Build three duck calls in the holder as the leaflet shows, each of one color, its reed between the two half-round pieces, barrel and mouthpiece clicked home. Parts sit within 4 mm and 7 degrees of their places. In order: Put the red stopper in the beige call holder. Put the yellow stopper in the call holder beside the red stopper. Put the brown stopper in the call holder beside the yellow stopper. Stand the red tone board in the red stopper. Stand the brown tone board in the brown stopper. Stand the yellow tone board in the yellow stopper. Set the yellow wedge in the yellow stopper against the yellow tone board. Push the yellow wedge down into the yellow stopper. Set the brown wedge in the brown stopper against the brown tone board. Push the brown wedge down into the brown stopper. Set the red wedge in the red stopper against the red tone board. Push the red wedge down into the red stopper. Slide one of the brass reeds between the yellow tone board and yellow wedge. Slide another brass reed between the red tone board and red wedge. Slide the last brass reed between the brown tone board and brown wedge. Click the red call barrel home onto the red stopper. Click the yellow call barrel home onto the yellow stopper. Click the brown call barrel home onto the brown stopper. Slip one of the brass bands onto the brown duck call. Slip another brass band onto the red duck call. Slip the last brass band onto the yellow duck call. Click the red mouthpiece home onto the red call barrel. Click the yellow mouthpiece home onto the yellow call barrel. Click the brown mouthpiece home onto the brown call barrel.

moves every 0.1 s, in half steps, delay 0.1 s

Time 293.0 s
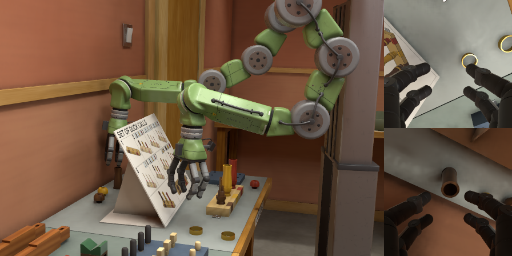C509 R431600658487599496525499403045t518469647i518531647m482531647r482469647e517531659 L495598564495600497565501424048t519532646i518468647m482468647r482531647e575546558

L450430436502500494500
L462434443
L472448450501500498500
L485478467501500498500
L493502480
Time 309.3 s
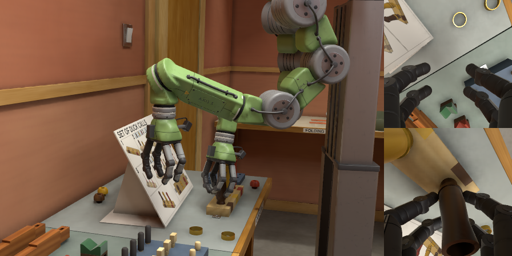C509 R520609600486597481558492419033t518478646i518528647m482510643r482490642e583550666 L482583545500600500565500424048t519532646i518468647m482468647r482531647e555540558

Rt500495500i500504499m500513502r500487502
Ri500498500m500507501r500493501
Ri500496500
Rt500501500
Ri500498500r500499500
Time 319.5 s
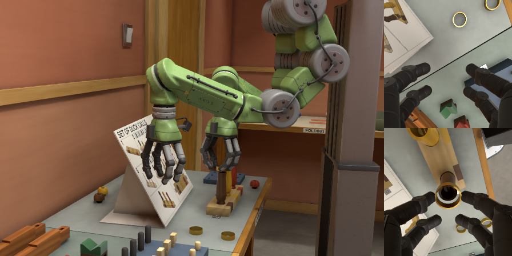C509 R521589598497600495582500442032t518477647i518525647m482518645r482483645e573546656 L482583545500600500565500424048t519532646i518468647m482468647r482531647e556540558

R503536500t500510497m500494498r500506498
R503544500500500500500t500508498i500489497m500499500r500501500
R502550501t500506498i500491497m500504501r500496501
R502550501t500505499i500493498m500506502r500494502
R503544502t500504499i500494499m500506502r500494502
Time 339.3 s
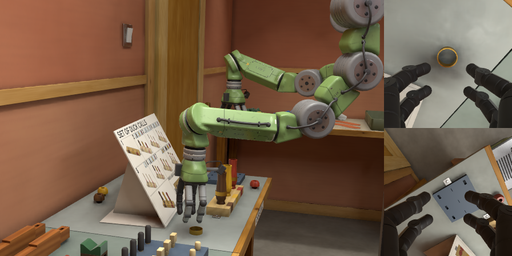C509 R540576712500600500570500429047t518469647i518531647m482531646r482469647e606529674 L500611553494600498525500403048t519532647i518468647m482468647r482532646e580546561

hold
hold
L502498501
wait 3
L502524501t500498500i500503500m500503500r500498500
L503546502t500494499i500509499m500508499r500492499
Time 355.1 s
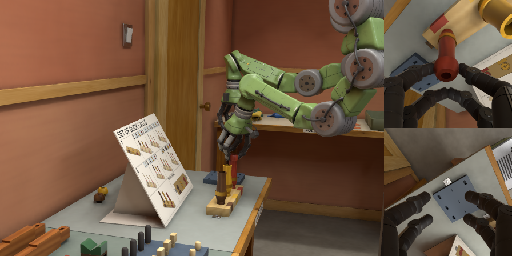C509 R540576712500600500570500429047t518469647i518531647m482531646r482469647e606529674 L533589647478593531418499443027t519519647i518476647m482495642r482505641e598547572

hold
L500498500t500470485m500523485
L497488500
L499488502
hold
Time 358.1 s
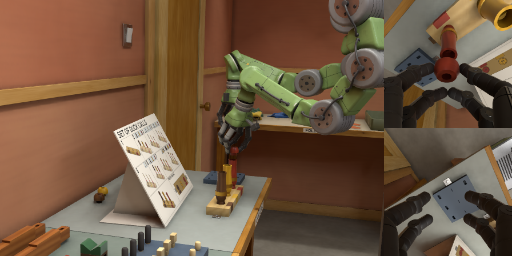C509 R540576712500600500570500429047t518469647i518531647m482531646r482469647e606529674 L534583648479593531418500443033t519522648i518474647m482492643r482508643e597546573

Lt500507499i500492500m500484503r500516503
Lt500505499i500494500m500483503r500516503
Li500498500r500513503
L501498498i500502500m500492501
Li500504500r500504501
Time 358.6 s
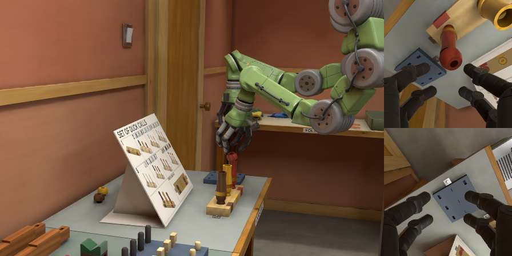C509 R540576712500600500570500429047t518469647i518531647m482531646r482469647e606529674 L534583648479593531418500443045t519529647i518467647m482475646r482525646e597546573

Lt500495500i500505500m500504501r500495500
Li500506500m500504501r500495500
Lt500495500i500506500m500504500r500495500
Lt500495500i500506500m500506500r500495500
Lt500495500i500506500m500506500r500495500
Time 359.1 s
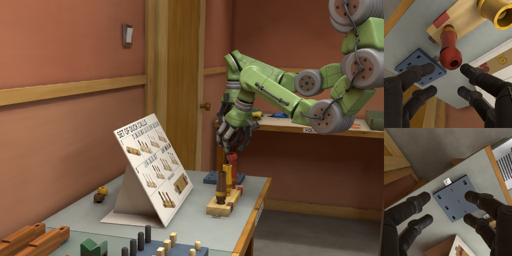C509 R540576712500600500570500429047t518469647i518531647m482531646r482469647e606529674 L534583648479593531418500443033t519523647i518475647m482477647r482522647e597546573

Lt500495500i500506500r500495500
Lt500495500i500506500m500506500r500495500
Lt500495500i500506500m500506500r500495500
Lt500495500i500506500m500506500r500495500
Lt500495500i500506500m500506500r500495500
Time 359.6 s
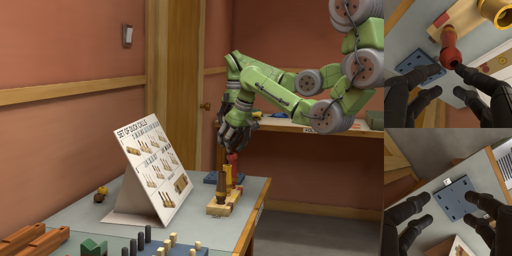C509 R540576712500600500570500429047t518469647i518531647m482531646r482469647e606529674 L534583648479593531418500443016t519515647i518483647m482485647r482515647e597546573

Lt500495500i500506500m500506500r500495500
Lt500495500i500506500m500506500r500495500
Lt500495500i500506500m500506500r500495500
Lt500495500i500506500r500494500
L502502497t500498499i500505498m500505498r500496498
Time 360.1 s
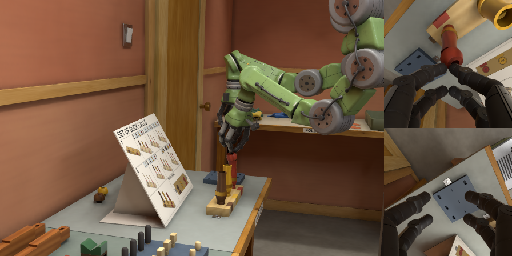C509 R540576712500600500570500429047t518469647i518531647m482531646r482469647e606529674 L534583648479593531418500443000t519508647i518492647m482493647r482508647e597546573

L504510495t500487494i500520490m500521489r500480490
L505518494t500492496i500513494m500514493r500487494
L505522494t500494498i500509496m500509496r500491496
L506530492m500509496
L506532492
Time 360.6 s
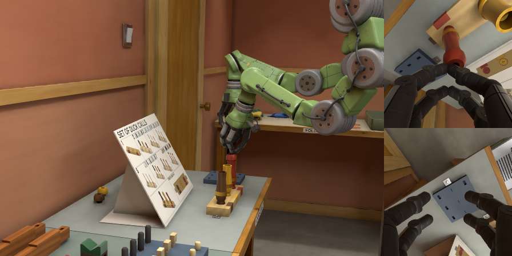C509 R541576712500600500570500429047t518469647i518531647m482531646r482469647e606529674 L534585647478593531418500443000t518504645i518493647m482495647r482506646e597546572

L506530492
hold
L501522496
L497510498
L494498501
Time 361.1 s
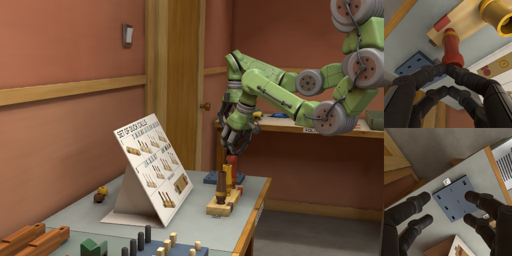C509 R541576712500600500570500429047t518469647i518531647m482531646r482469647e606529674 L535585647478593531418500443000t518503645i518491647m482495647r482506646e598547572

L495490504
L496486502
Lt500495498i500510496m500510496r500490496
L504494498t500494497i500512495m500512495r500489495
Lt500493496i500513494m500513493r500487494
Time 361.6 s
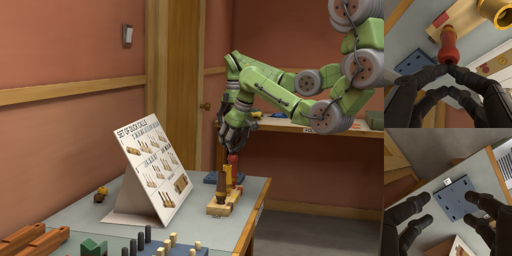C509 R540576712500600500570500429047t518469647i518531647m482531646r482469647e606529674 L533583648479593531418500443000t518505646i518493647m482495647r482506647e596546573

Lt500492496i500514493m500515493r500486493
Lt500491496i500515493m500516492r500485493
Lt500490496i500516492m500517492r500483492
Lt500492496i500514493m500514493r500486493
Lt500505498i500500497m500500497r500500497
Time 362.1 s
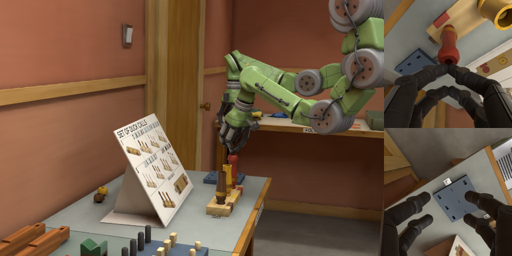C509 R540576712500600500570500429047t518469647i518531647m482531646r482469647e606529674 L534583648479593531418500443000t518505646i518494646m482496647r482506646e597546573

Lt500519500i500483500m500482500r500517500
Lt500524501i500476501m500475500r500523500
hold
Li500488501
Lt500502500i500496500
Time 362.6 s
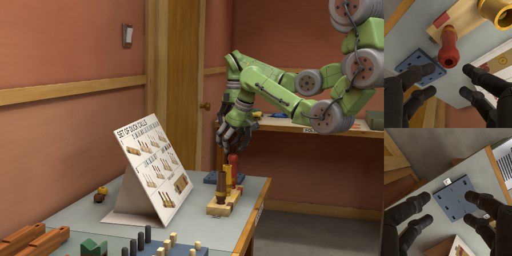C509 R540576712500600500570500429047t518469647i518531647m482531646r482469647e606529674 L534583648479593531418500443036t518527647i518475647m482475647r482525646e597546573

Lm500499500
L501506498
L501518498t500499500m500501500r500499500
L502528497
L502528497
L501518498
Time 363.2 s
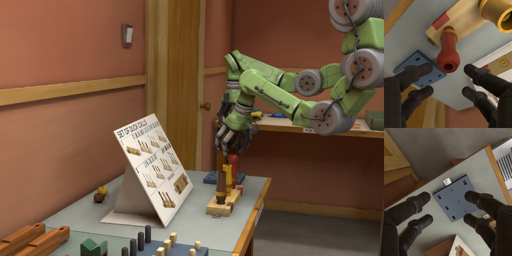C509 R540576712500600500570500429047t518469647i518531647m482531646r482469647e606529674 L534587648479593531418500443042t518529647i518471647m482471646r482529646e597547573

L501508498
hold
hold
Lt500498500i500503500m500502500r500499500
Lt500492500i500508500m500508500r500493500
Lt500488500i500512500m500512500r500489500
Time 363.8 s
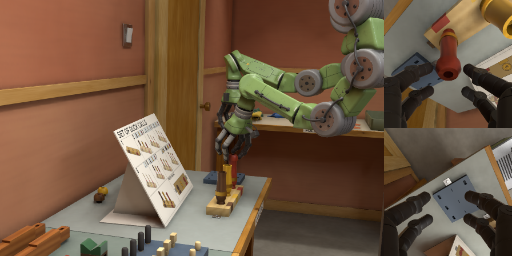C509 R540576712500600500570500429047t518469647i518531647m482531646r482469647e606529674 L534589648479593531418500443039t518527647i518472647m482472646r482528646e597547572

Lt500489500i500511500m500512500r500489500
Lt500498499i500505498m500502499r500499499
Lt500493496i500515494m500507496r500493497
Lt500487494i500523490m500514493r500486494
Lt500483493i500524490m500517492r500483493
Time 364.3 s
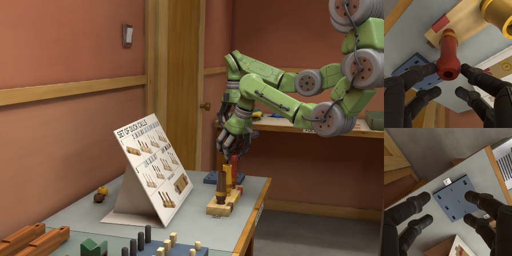C509 R540576712500600500570500429047t518469647i518531647m482531646r482469647e606529674 L534589648479593531418500443029t518523647i518477647m482485644r482517645e597547572

Lt500481494i500525491m500513495r500486495
L501494498
L502490497r500494498
L502490497i500526490
hold
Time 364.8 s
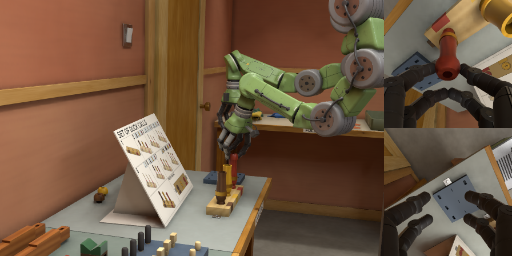C509 R540576712500600500570500429047t518469647i518531647m482531646r482469647e606529674 L534588648479593531418500443028t518521647i518477647m482494641r482507641e597547572

hold
hold
L501504498
L500510500
L501508498
L501502498
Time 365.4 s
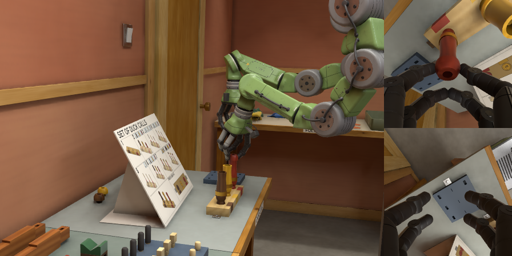C509 R540576712500600500570500429047t518469647i518531647m482531646r482469647e606529674 L533589648479593531418500443028t518521647i518477647m482495641r482507641e597547572

hold
hold
L500498497500494500500
L500496497500490500500
L500496497500484500500
L500496497500482500500
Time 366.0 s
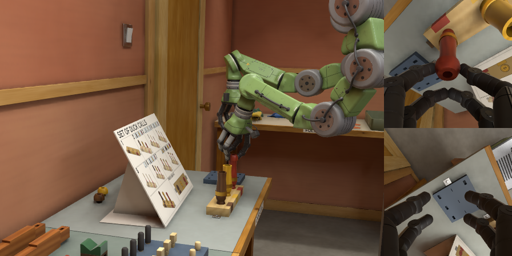C509 R540576712500600500570500429047t518469647i518531647m482531646r482469647e606529674 L533589647478593530420500440028t518521647i518477647m482495641r482507641e597547572

L501498498500488500500
L503502500
hold
hold
hold
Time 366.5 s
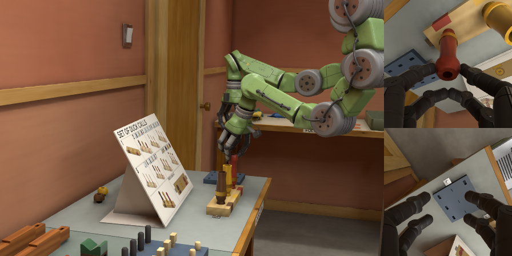C509 R540576712500600500570500429047t518469647i518531647m482531646r482469647e606529674 L533589647475593528425500434028t518521647i518477647m482495641r482507641e597547573

hold
Lt500491497i500514496m500503499r500497499
Lt500501500i500501500m500501500r500499500
Li500499500m500499500r500501500
Lt500501500i500498500m500498500r500502500
Lt500501500i500498500m500498500r500502500
Lt500502500i500498500m500497500r500503500
Lt500509500i500493500m500485503r500514503
Lt500510499i500492499m500480504r500519503
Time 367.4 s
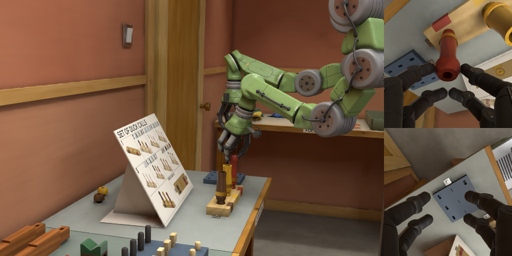C509 R540576712500600500570500429047t518469647i518531647m482531646r482469647e606529674 L533590647476593528425500434034t518524647i518474647m482492641r482509642e597547573

Lt500506499i500495499m500481504r500518503
Lm500488502r500512502
Lm500493501
Lr500503501
Lm500498501r500502501
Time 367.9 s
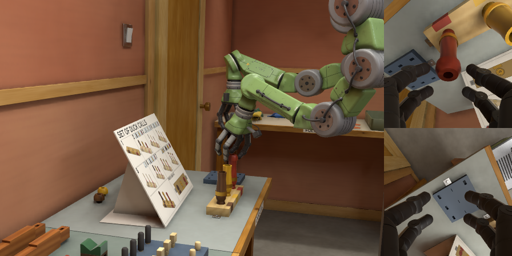C509 R540576712500600500570500429047t518469647i518531647m482531646r482469647e606529674 L533590647476593528425500434049t518532646i518468646m482470646r482530646e597547573

hold
L501496498
L501492498
L501478498
L502456497
L500430500500498503500
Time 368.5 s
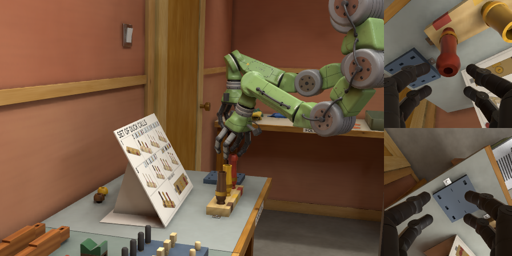C509 R540576712500600500570500429047t518469647i518531647m482531646r482469647e606529674 L533586647475593528425500434048t518532646i518468646m482468647r482532647e597547573

L498410506
L501402506
L501402498
L503422492
L503450492500500497500
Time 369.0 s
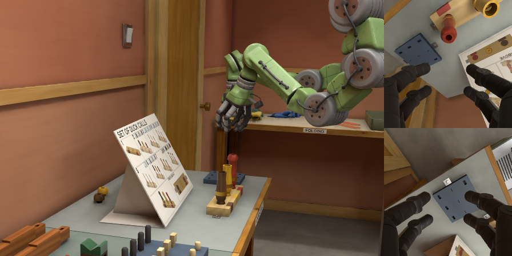C509 R540576712500600500570500429047t518469647i518531647m482531646r482469647e606529674 L533563648474592528426499433049t518532646i518468646m482468647r482532647e594541577

L502474494
hold
hold
hold
hold
B502501499
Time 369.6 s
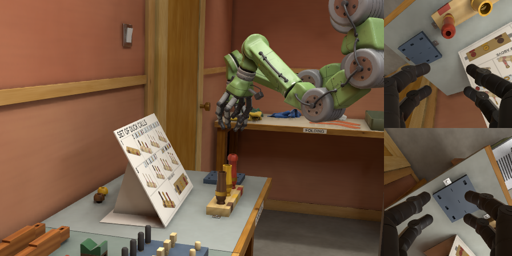C509 R540576712500600500570500429047t518469647i518531647m482531646r482469647e606529674 L533558647475593528426500433049t518532646i518468646m482468647r482532647e592539579

B509505498
B520511495
B531518492
L489504495 B540523490
B547526489
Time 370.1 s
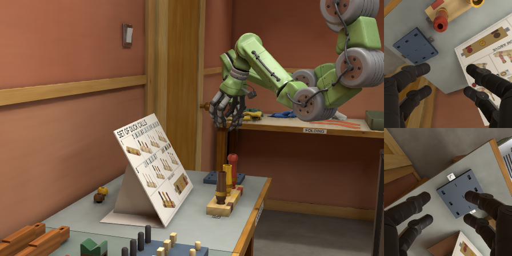C509 R533575711499600500569500428047t518469647i518531647m482531646r482469647e598529672 L525558647475593528424499434049t518532646i518468646m482468647r482532647e583539578

B552528488
B553529487
B552529487
B549527488
B544524489
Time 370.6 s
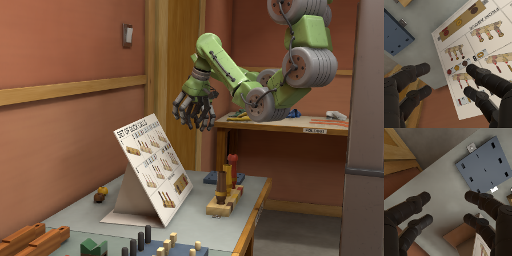C509 R506576709500600500566500425047t518469647i518531647m482531646r482469647e572529667 L494559645477593529422500438049t518532646i518468646m482468647r482532647e553539573

B536520491
B527515493
B517510496
hold
hold
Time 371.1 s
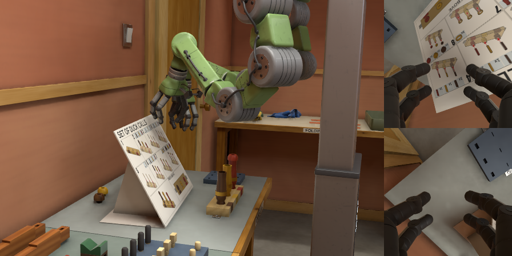C509 R492576708500600500564500423047t518469647i518531647m482531646r482469647e555529664 L479559644478593530420500440049t518532646i518468646m482468647r482532647e533539571

hold
hold
hold
hold
hold
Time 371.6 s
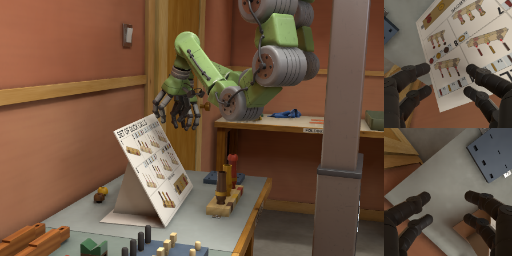C509 R493576708500600500564500423047t518469647i518531647m482531646r482469647e555529664 L480558645478593530420500440049t518532646i518468646m482468647r482532647e533539571

hold
hold
hold
L502494497
L486476495500498500500
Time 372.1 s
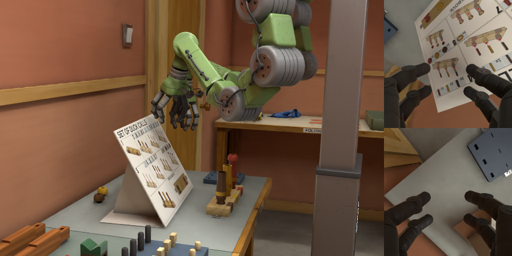C509 R493576708500600500564500423047t518469647i518531647m482531646r482469647e554529664 L480558645478593530420500440049t518532646i518468646m482468647r482532647e532539571

L466460492500496497500
L439454488498494496500
L417458481498490496500
L406470473496488495500
L402486465496488495500
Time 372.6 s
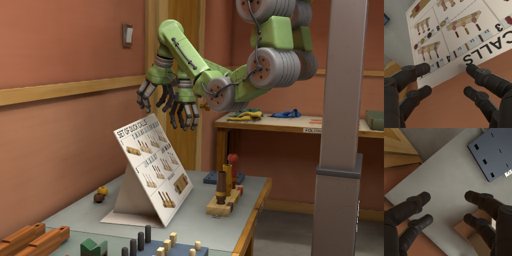C509 R493576708500600500564500423047t518469647i518531647m482531646r482469647e554529664 L465549642479594527424502436049t518532646i518468646m482468647r482532647e525533576

L402508461496486495500
L408530460496486495500
L417552464496486495500
L427570471496484495500
L437584481495484496500
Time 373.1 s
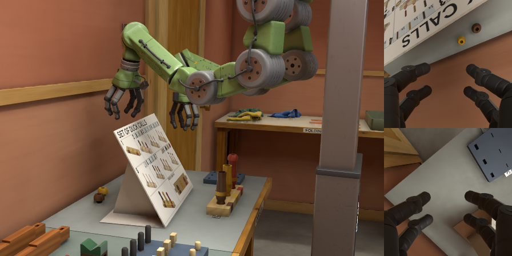C509 R493576708500600500564500423047t518469647i518531647m482531646r482469647e554529664 L441556632482596521432504427049t518532646i518468646m482468647r482532647e510529579

L444590492494484498500
L456596503494484498500
L462600512494486498500
L470602518494486498500
L477602518494488498500
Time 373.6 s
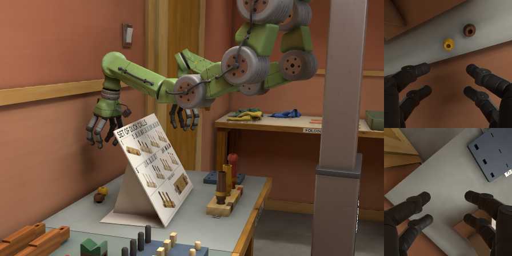C509 R493576708500600500564500423047t518469647i518531647m482531646r482469647e555529664 L427581632484598513443502418049t518532646i518468646m482468647r482532647e502532582

L484604515496490499500
L489598512497492500500
L497578508500494500500
L502556504
L504530501
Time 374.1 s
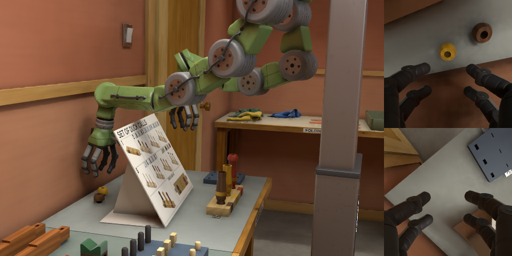C509 R493576708500600500564500423047t518469647i518531647m482531646r482469647e555529664 L423605635486599508449500414049t518532646i518468646m482468647r482532647e496530587

hold
hold
hold
hold
hold
L501502498
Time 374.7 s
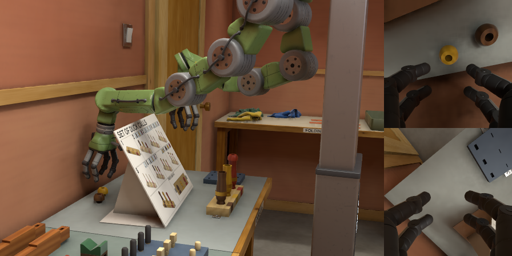C509 R493576708500600500564500423047t518469647i518531647m482531646r482469647e555529664 L424607635485599509449500414049t518532646i518468646m482468647r482532647e496531587

L501504498
hold
hold
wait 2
Le495482504
Le494470505
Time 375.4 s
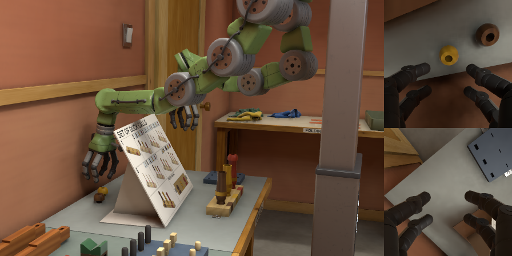C509 R493576708500600500564500423047t518469647i518531647m482531646r482469647e555529664 L423608636485599509449500414049t518532646i518468646m482468647r482532647e496530587

Le491466506
Le490464507
L501498498e489462509
Le486458509
Le485454511
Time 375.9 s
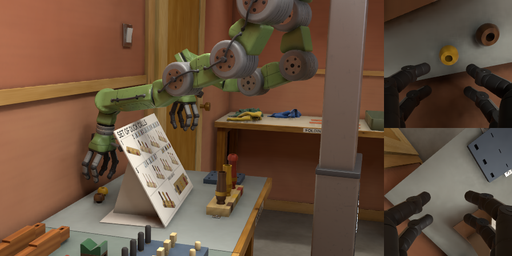C509 R493576708500600500564500423047t518469647i518531647m482531646r482469647e555529664 L423608636485599509449500414049t518532646i518468646m482468647r482532647e494522589

Le485458511
hold
hold
hold
L502522497m500501500r500499500
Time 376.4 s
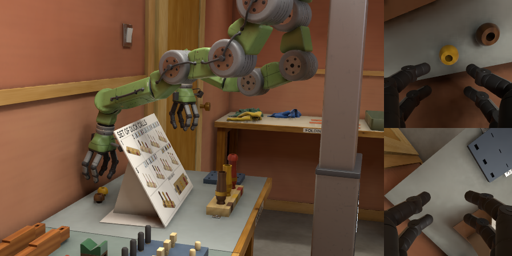C509 R493576708500600500564500423047t518469647i518531647m482531646r482469647e555529664 L423608636485599509449500414049t518532646i518468646m482468647r482532647e491515590

L502546497t500496500i500507499m500507499r500493499
L502550497502500501500t500499501i500502500m500502500r500498500
L500538497t500496500i500506499m500506499r500494499
L502522497t500499500i500499500m500498500r500501500
Re496498502 Li500499501e508528496
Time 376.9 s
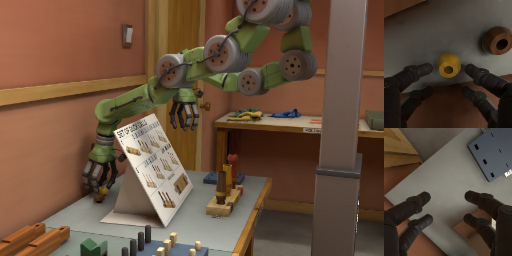C509 R493576708500600500564500423047t518469647i518531647m482531646r482469647e555529664 L423618635485598509449500414043t518530647i518471646m482472646r482528646e489518592

Lt500501500
hold
hold
Lt500498500i500503499m500502500r500498500
Lt500492500i500509499m500508500r500492500
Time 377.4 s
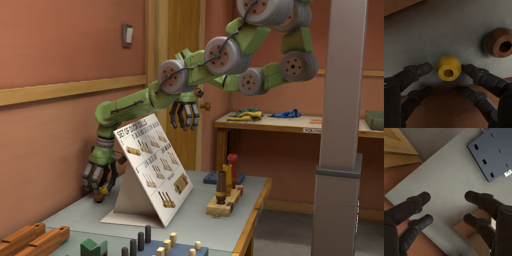C509 R493576708500600500564500423047t518469647i518531647m482531646r482469647e555528664 L423619635485598509449500414043t518529646i518470647m482470646r482529646e490522591

Lt500489500i500512500m500511500r500489500
Lt500489500i500511500m500511500r500489500
Lt500498499i500503499m500502499r500498499
Lt500493497i500512496m500507497r500492497
Lt500487494i500521491m500514493r500485493
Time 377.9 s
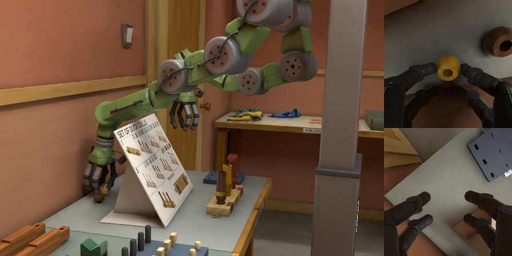C509 R493576708500600500564500423047t518469647i518531647m482531646r482469647e555528664 L423619636485598509449500414030t518523647i518476648m482481646r482518646e490522591

Lt500485494i500523491m500517493r500483493
L501494498t500482494i500525491m500514495r500486494
L501474498i500524491r500493497e510508493
L504450498500502500500r500494498e523516485
L511420498500504500500e531514481
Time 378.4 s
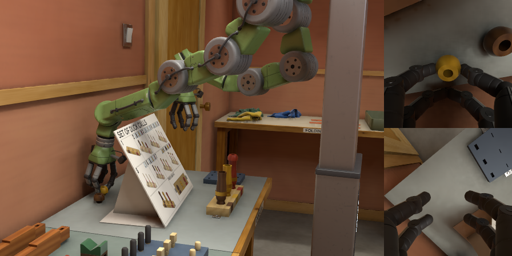C509 R493576708500600500564500423047t518469647i518531647m482531646r482469647e555528664 L423617636485598509449500414028t518522646i518478646m482494641r482506641e491523590

L517400497500504500500
L520388500500506500500
L524386500501508498500
L528388503501508498500
L532388501501508498500
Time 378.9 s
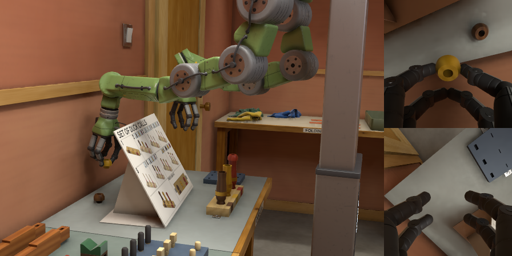C509 R493576708500600500564500423047t518469647i518531647m482531646r482469647e555528664 L427592636485598511445501416028t518522646i518478646m482494641r482506641e500524585

L534390500501508498500
L540392499502508497500
L550394499502508497500e522462494
L560400499501510498500e529462491
L574412497501510498500
